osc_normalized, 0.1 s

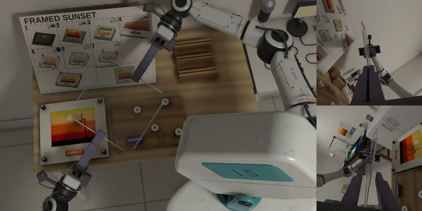R 514 -40 1045, -29 90 -32, 40 -18 -90, 30. L 453 141 979, 30 -90 32, -40 18 90, 2. Base. Camera 41 234 2131, 31 -23 -92, -61 -80 0

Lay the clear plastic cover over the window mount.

[0.004, -0.017, 0.006, 0.000, 0.000, 0.000, 0.52, 0.000, 0.000, 0.000, 0.000, 0.000, 0.000, 1.00, 0.000, 0.000, 0.000]
